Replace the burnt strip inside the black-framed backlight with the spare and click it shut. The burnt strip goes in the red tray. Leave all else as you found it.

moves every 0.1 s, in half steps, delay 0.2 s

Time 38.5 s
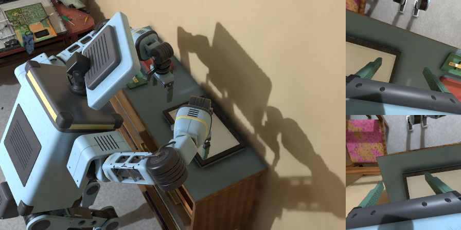C548 R526802484499600500446500584110e500734413 L493807562499600500446500584110e435765611

hold
R500494500 L500494500
R500482500e496480501 L500480500e503500499
R500464500501500498500e491460501 L500464500e503492497
R500450500e489450500 L500452500501500498500e502478494
R498446499e491450501 L498448499e500470494
R498450499e490450503 L498448499e498466493
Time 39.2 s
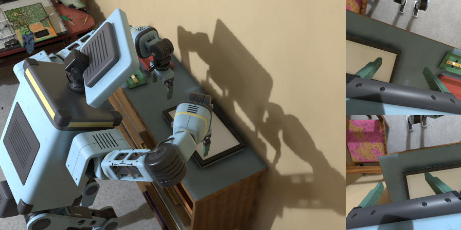C548 R526796484500600500446500584110e499730413 L493802562500600500446500584110e435763610

R500458500e492454504 L500456500e498466493
R500462500e495458502 L500462500e498468493
R500464500e496458501 L500464500e496466492
R500462500e495454502 L500462500e494464492
R500462500e494452504 L500462500e494464492
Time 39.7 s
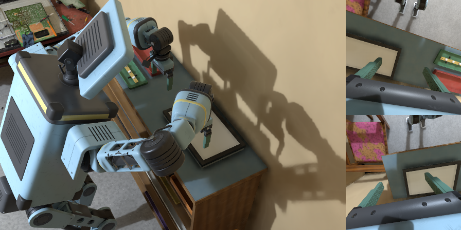C548 R526784484500600500446500584110e496717413 L493789562500600500446500584110e435755609

R502472501e498456506 L502472501e494470492
R502488501499500502500e502468507 L502490501499500502500e496484492
R501502503 L502504501
L500508500
hold
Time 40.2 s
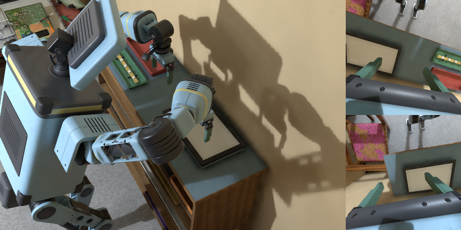C548 R526777484499600500446500584110e496705415 L493783562499600500446500584110e433747606

hold
hold
B500500496
B502500485
B504501469
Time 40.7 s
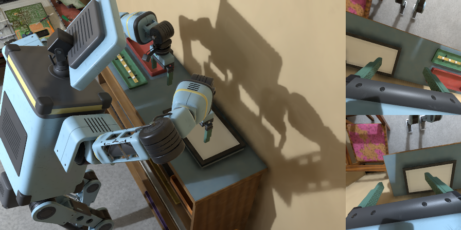C548 R526778484499600500446500584110e496706415 L493783562499600500446500584110e434747606

B506501454
B507501442
B508500434
B509500431
B508501432
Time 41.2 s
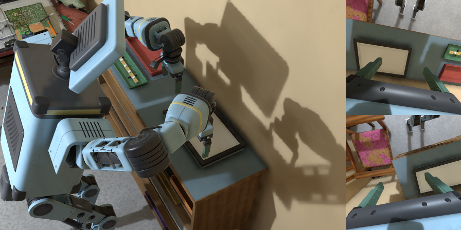C548 R526777465500600500460500592110e487706404 L505783548499600500460500592110e450747602

B508501436
B507501445
B505500459
B503500473
B501500489
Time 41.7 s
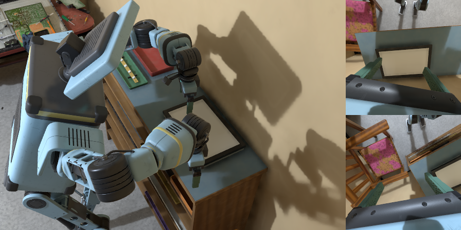C548 R519777437500600500483500598110e466706386 L518783523499600500482500598110e478747587

hold
hold
hold
R501500498
hold
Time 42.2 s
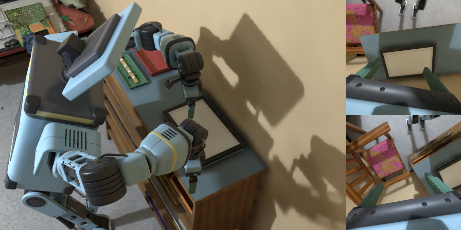C548 R517777434500600500486500599110e461706383 L519782519499600500485500599110e483747583

hold
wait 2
L499500497497498501500
L496500492495496502500
L496502488491494501500
L493502483489492502500e498500506
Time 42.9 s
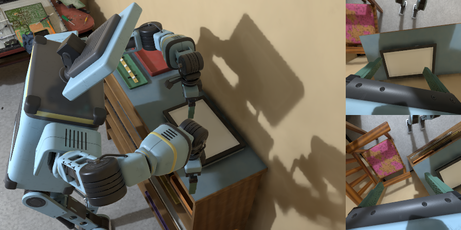C548 R517777433500600500486500599110e461706383 L519782519499600499485500599110e483747583

L489502477485490505500e497498508
L487498470480488508500e497500509
L484498467477484511500e499508510
L484492462473480512500e497506514
L480492459471478515500e497508514
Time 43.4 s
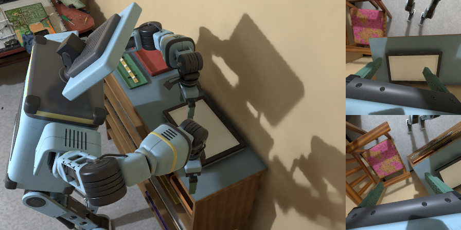C548 R517777433500600500486500599110e461706383 L516783512495599485474514596110e482748585

L479484457468476518500e495504515
R500500500 L477478452464472523500e494508517
L477470450463468527500e493508519
L477466450463466534500e493510521
L479454452461464537500e492510523
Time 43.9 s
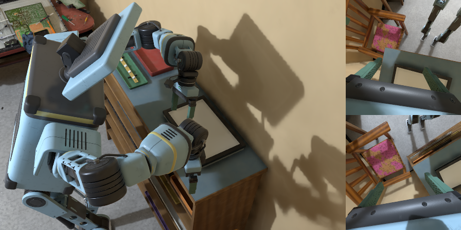C548 R517777433500600500486500599110e461705383 L511779501487590458452532582110e481749589

L481446453459462543500e492512523
L484436456457460549500e492512523
L492428463460460554500e489512526
L500422470460460560500e489512524
L508416477457460568500e489514526
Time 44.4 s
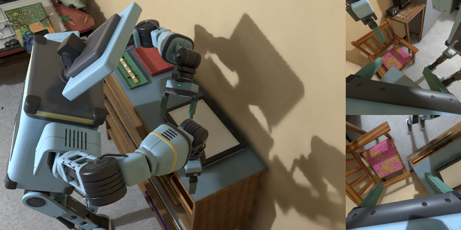C548 R517777433500600500486500599110e461706383 L506766488480561423417530546110e479752594

L517416487456460571500e489516526
L528412499456460578500e486514527
L538414511456462582500e484514528
L551424522455464586500e484514526
L563434533453466592500
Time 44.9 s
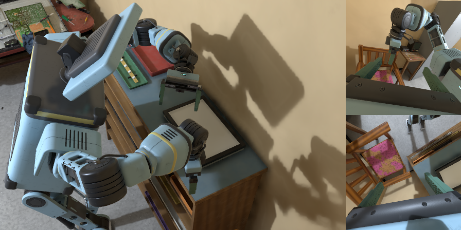C548 R517777433500600500486500599110e461706383 L509744484490515402402479507110e476755601

L569446544454468594500
L576460556452468593500
L576478561452470595500
L577494563449474597500
L572510561449476597500
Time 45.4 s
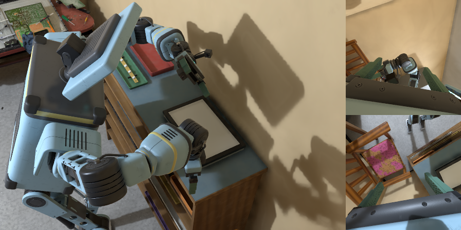C548 R517777433500600500486500599110e461706383 L526727494527479406451413506110e472758608

L562528558448476598500
L552546557448474598500
L542564555451474597500e492506512
L530578553454474594500e488498515
L516588550457470591500e489500513
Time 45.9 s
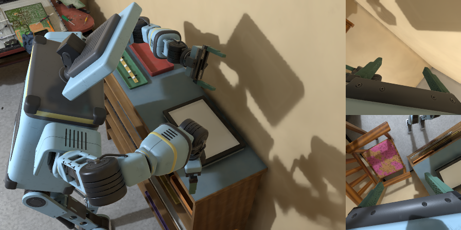C548 R517777433500600500486500599110e461706383 L544732510568484429531418549110e468761613

L500596547460468590500e490502511
L486608546463466587500e489504513
L472604543469466582500e492502510
L458602540475466578500e493502508
L446596540480464576500
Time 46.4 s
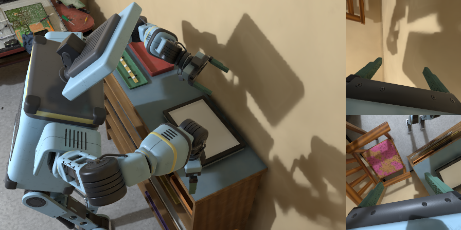C548 R517777433500600500486500599110e461706383 L546757524583526450554487583110e465762616

L435588541486464571500
L427582538491464567500
L422574536495466562500
L420564535499468557500
L419552537502470554500
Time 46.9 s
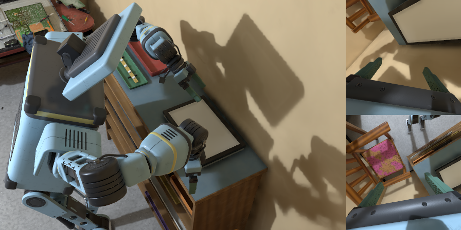C548 R517777433500600500486500599110e461706383 L531782535563571468516529594110e463763619

L422542536506472549500
L427534534508474543500
L429528532510476537500
L436522531510480533500
L443514529511482529500
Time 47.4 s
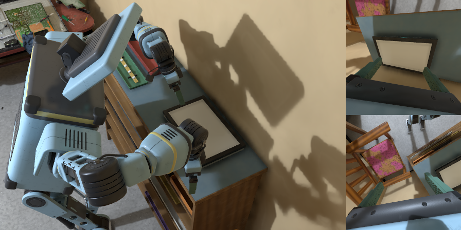C548 R517777433500600500486500599110e461706383 L509795544531594483475525594110e461763621

L448510526510486525500
L457506521510488520500e497506501
L466504518509490518500
L474504514506492513500
L479502512506494508500
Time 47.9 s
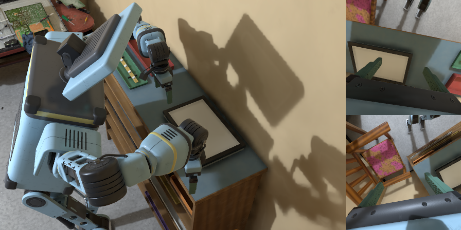C548 R517777433500600500486500599110e461706383 L494799552508600496456507590110e459763622

L487500506504498506500
L495500502
hold
hold
hold
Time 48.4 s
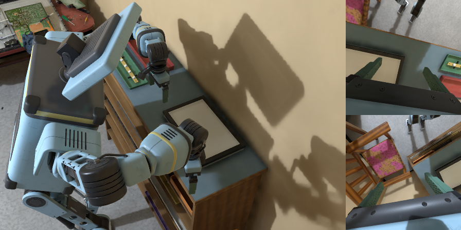C548 R517777433500600500486500599110e461706383 L489799554500600500452500588110e459763622

R501500496500502500500
R501498490501504498500
R500496481501508496500
R501496473501514496500
R503496463504518495500
R503494456505520493500
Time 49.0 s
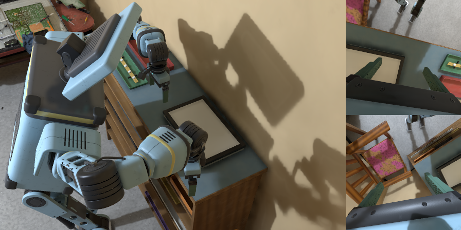C548 R518777431501600501490499600110e460706382 L489799554500600500452500588110e459763622

R500496451506522494500
R500500447506526494500
R498504446509530493500
R496508446511532493500
R495512449513532494500
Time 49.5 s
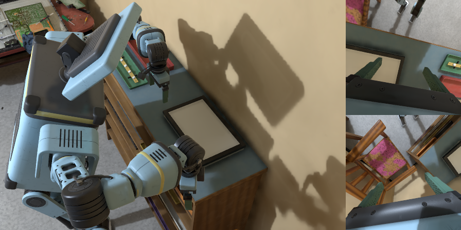C548 R518776418508600505512494599110e452712372 L489799554500600500452500588110e459763622

R494520456515530495500
R494526462517530495500
R497532471518530498500
R499538485520528498500
R502542501520526498500
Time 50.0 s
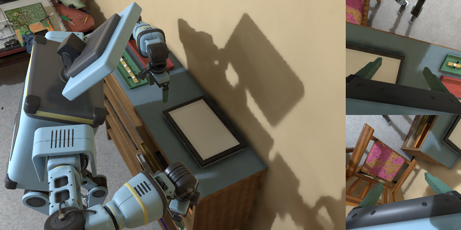C548 R516781406516597516539479590110e441728360 L489799554500600500452500588110e459763622

R507542517522524499500e501582485
R512542532523520500500e513592492
R515540548523516502500e524596498
R520534564521512501500e537590509
R521530578519508500500e545582516
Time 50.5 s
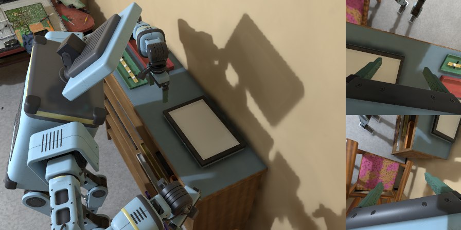C548 R518793410521592532557462573110e439750355 L489799554500600500452500588110e459763622

R521520590517504500500e556574526
R520514600517500500500e561568532
R520502607513496498500e570556542
R517498610509494499500e574546547
R511488612508492496500e575534552
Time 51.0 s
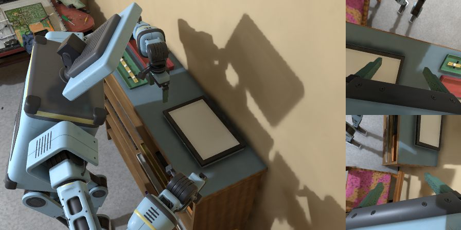C548 R524799434522586546561451563110e453772360 L489799554500600500452500588110e459763622

R506484610506490496500e572522555
R503480605502488494500e572512559
R498476601501488492500e568504560
R493478593499490491500e560498557
R492476584499490491500e555492555
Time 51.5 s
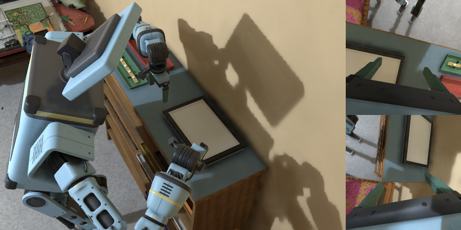C548 R526794466521583551552446566110e477781379 L489799554500600500452500588110e459763622

R490476577498490493500e549486553
R487480567496490492500e542484549
R486480557496492492500e534484542
R487484548496494492500e528486535
R490486539498494493500e522486529
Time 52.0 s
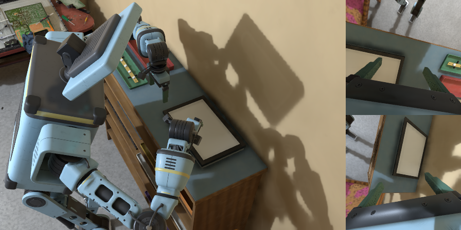C548 R523789485523583551542445572110e488778390 L489799554500600500452500588110e459763622

R492490529498496495500e515490522
R494494517499498497500e510494514
R497496508
hold
hold
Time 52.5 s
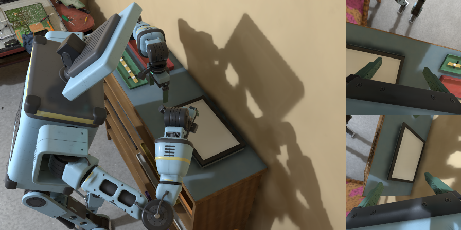C548 R521786493525583550537444574110e493775398 L489799554500600500452500588110e459763622

R500500500
hold
R501502504500500500460 L502502501500500500460
R504508512500500500460 L507506505500500500460
R508518526500500500460 L516514510500500500460e494490506
R515532548500500500460 L528526516500498500460e493490508
R519542566500500500460 L541536523500498500460e494504506
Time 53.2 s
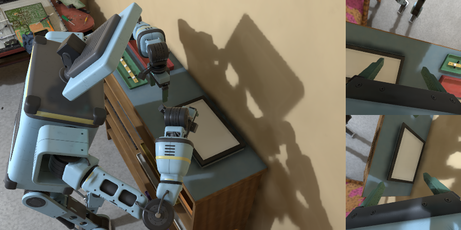C548 R521787494525583550537444574096e494775399 L490800554500600500452500588093e459764622

R523550580500500500460 L551548529500500500472
R526552588501500498460 L557550531
R526558588500500500462 L555552530
R526556588 L548544525
R526554588e507516577 L540534520
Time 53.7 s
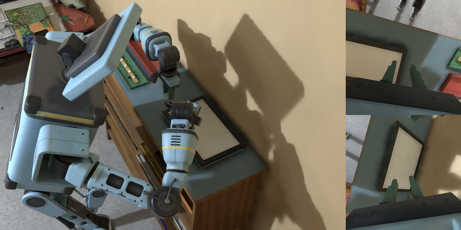C548 R526798512525583550537444574024e498781414 L501810561500600500452500587036e458766623

R524556587e503514577 L528526516
R524554583e499514576 L518516510
R523550578e495512575 L511510506
R519542566e495510564
R514532550e493506549 L502500501
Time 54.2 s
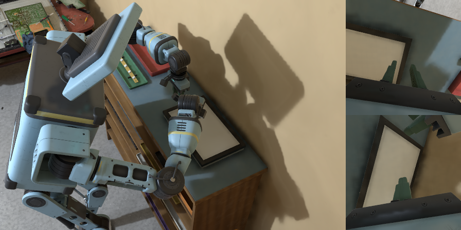C548 R533813536524583550537445575000e500786436 L510819566500600500452500588036e458769622

R510522531
R507508517
R502506507
hold
hold
